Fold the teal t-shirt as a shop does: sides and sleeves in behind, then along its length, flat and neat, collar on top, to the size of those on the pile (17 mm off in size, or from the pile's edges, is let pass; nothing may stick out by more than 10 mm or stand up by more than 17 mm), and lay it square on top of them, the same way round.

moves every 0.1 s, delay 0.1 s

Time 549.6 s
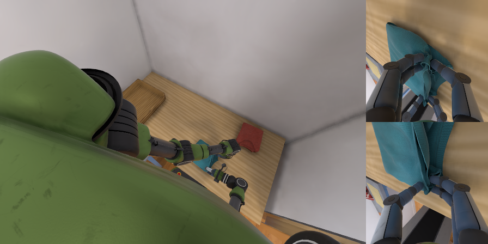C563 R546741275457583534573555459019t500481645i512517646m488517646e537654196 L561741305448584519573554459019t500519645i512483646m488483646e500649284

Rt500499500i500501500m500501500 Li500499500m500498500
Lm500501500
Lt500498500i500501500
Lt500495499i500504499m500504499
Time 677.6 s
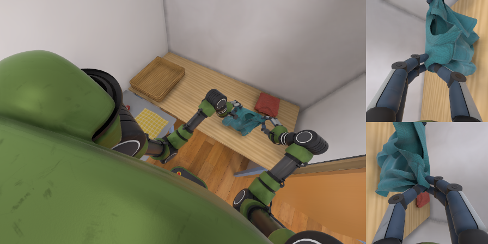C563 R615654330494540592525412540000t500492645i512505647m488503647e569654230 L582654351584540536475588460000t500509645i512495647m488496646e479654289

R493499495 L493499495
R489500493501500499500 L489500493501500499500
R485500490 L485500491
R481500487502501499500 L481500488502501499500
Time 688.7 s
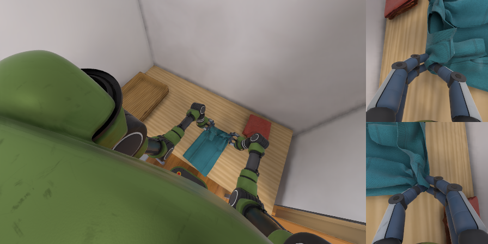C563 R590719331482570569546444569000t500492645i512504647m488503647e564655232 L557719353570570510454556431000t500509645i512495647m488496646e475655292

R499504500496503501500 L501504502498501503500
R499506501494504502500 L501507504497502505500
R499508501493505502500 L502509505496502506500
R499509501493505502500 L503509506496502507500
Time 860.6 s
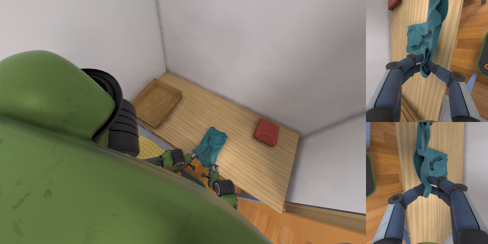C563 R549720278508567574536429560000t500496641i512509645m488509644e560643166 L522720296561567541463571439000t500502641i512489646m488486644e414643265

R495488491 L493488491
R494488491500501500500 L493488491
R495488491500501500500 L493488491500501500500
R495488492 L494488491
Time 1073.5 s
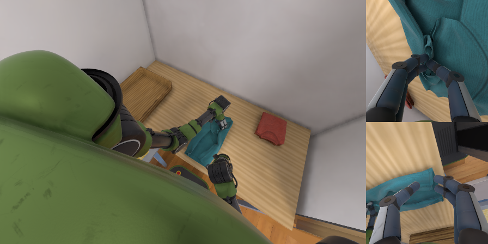C563 R544687278489599508424497435028t500477645i512522647m488522646e566651183 L572705343538581456458557570000t500507646i512495648m488495647e491649300

L493500506
L494500504
L495500503
hold
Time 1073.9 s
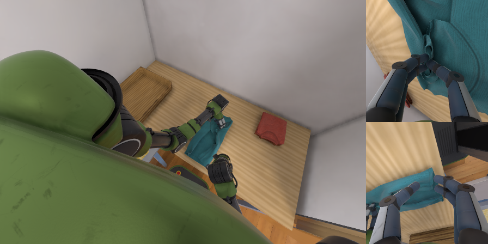C563 R544687278489599508424497435028t500477645i512522647m488522646e566651183 L570705345538581456458557570000t500507646i512495648m488495647e491649301

L498499501
hold
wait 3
R500500500t500496500i500505500m500504500
R501500502t500487500i500513500m500512500
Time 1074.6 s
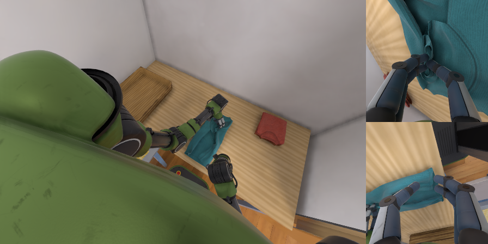C563 R544687278489599508424497435028t500477645i512522647m488522646e566651183 L569705346538581456458557570000t500507646i512495648m488495647e490649301

R504500507t500487500i500513500m500513500
R507500512500499500500
R511499519
R515499526500498499500
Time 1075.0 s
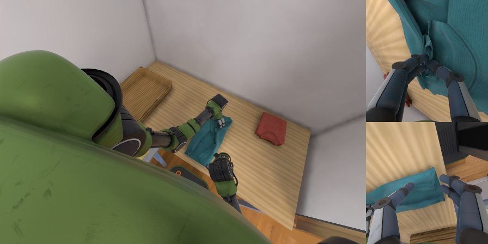C563 R546688280489599508424496435052t500465645i512534647m488534647e564651184 L569705346538581456458557570000t500507646i512495648m488495647e490649301

R519499531500498499500
R521500535500498499500
R522500536501498499500
R522500537501497499500
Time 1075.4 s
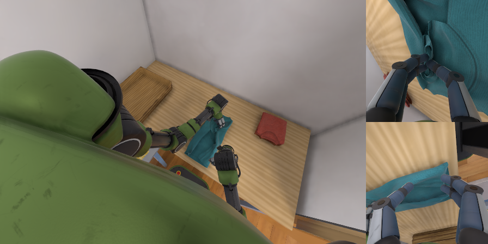C563 R552688290489599507425496433055t500463645i512535647m488536646e558654192 L569705346538581456458557570000t500507646i512495648m488495647e490649301

R523500537
R523499537501498499500
R523499536500498499500
R522500536500497499500
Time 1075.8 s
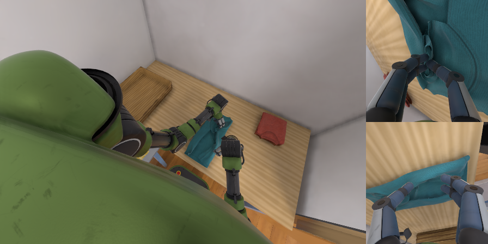C563 R560688303489599507427497431055t500463645i512535647m488536646e554657204 L569705346538581456458557570000t500507646i512495648m488495647e490649301

R522502537
R521505537500497499500
R520508536500497498500
R518510536500497498500
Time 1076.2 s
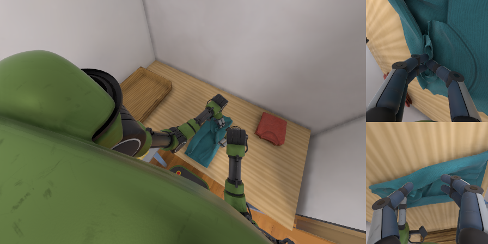C563 R568689316490599506430497429055t500463645i512535647m488536646e554657217 L569705346538581456458557570000t500507646i512495648m488495647e490649300

R517513536500497498500
R517515535500497498500
R515518533500497498500
R512520530500497498500
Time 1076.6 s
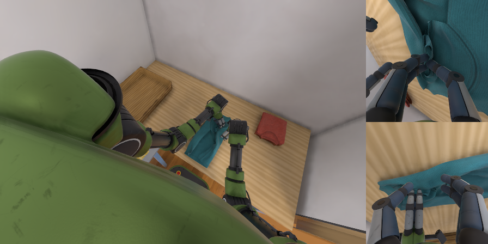C563 R575693328491600505432498426055t500463645i512535647m488536646e556656229 L569705346538581456458557570000t500507646i512495648m488495647e490649300

R507523523
R503526516
R500524509
R499520505
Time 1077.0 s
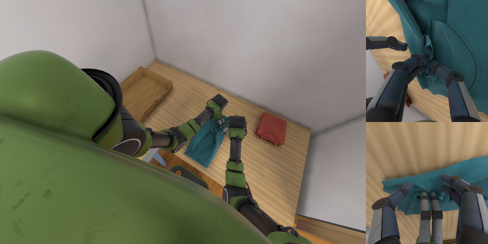C563 R578701337493600504434498424055t500463645i512535647m488536646e557654237 L569705346538581456458557570000t500507646i512495648m488495647e490649300

R499513502
R499508500
hold
Rt500499500
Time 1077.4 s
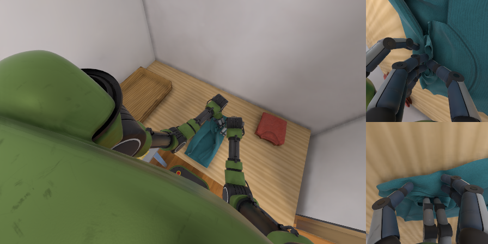C563 R578707339493600504434498425055t500463645i512535647m488536646e557654238 L569705346538581456458557570000t500507646i512495648m488495647e490649300

Ri500501499
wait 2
R500501500i500501500
R500502500
hold
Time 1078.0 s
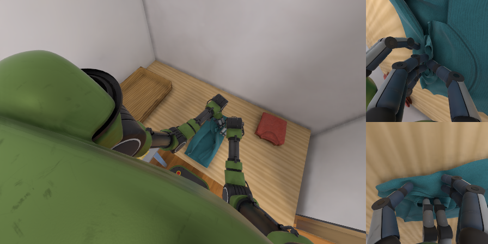C563 R578708339493600504434499424056t500463645i512536646m488536646e557654238 L569705346538581456458557570000t500507646i512495648m488495647e490649300

R500502499
Ri500501501
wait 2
Rm500501501
L498500500
Rt500499501 L496500501
L495499502
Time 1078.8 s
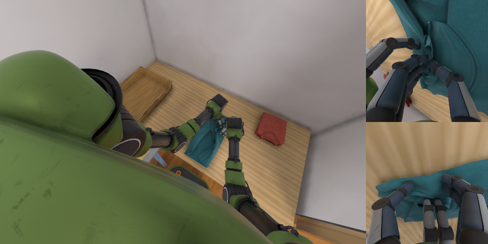C563 R578708339493600505434499424056t500463645i512536647m488537647e557654238 L569705346538581456458557570000t500507646i512495648m488495647e490649300

Ri500500501 L494499502
Rm500499499 L493499503
L493500503
Ri500499500 L494499503
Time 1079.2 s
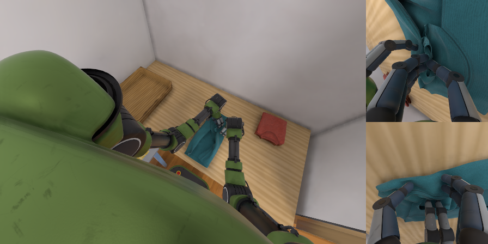C563 R578708339493600505434499424056t500463646i512536647m488536647e558654238 L567705347538581456458557570000t500507646i512495648m488495647e489650300

L494499502
Rt500498500i500500499 L494499502501500499500
L494499502
L495500502
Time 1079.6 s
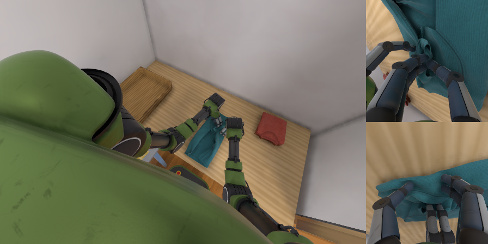C563 R578708339493600505434499424056t500463646i512536647m488536646e557654238 L565705348539581457458557570000t500507646i512495648m488495647e488650300

hold
L498500500
hold
hold
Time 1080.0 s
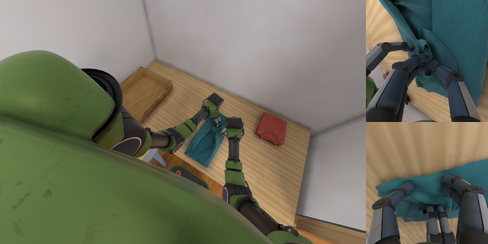C563 R578708339493600505434499424056t500463646i512536646m488536646e558654238 L564705349539581457458557570000t500507646i512495648m488495647e487650300

Rt500499500m500500501
hold
hold
L501499499
Rt500498500i500500501
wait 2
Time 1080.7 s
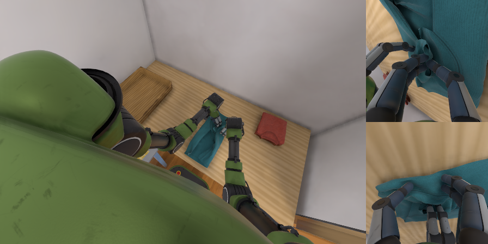C563 R578708339493600505434499424056t500462645i512536647m488536647e558654238 L564705348539581457458557570000t500507646i512495648m488495647e487650300

Rm500500499
L499500499500501500500
L497499499500502500500
Rt500499500m500501500 L495499499500503500500
L494499499500503500500
L493499499500504499500
